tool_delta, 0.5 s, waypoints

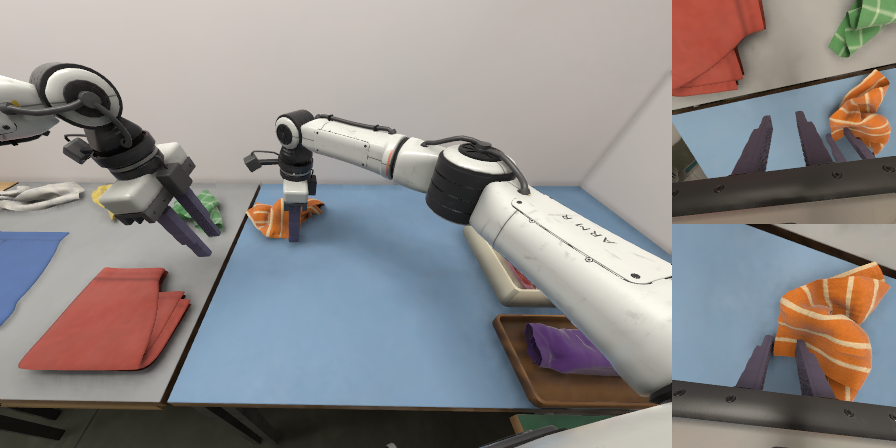R -108 425 447, -14 99 0, -14 -2 99, 35. L -242 328 318, 16 98 10, 4 -11 99, 36. Base. Head -15 42. Camera 441, 0 67 74, 100 0 0

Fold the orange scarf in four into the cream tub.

R500500502500500500497 L500500500 B500500500 E500500
